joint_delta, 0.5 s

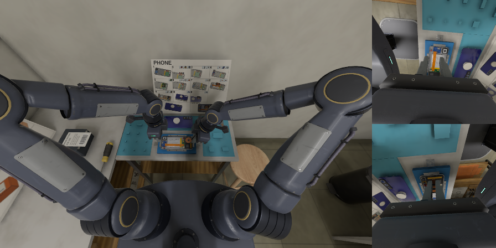R joints 12 37 36 121 -40 34 -37, 367 -39 827, 0 34 -94, -100 0 0, 7. L joints -1 21 24 121 -34 53 -43, 355 119 883, 0 0 -100, 100 -2 0, 28. Torso joints 442. Base. Head 0 56. Camera 44 0 1444, 56 0 -83, 0 -100 0

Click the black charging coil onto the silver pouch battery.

R373588438434457472598501 L667389447525535487250582 B500500500
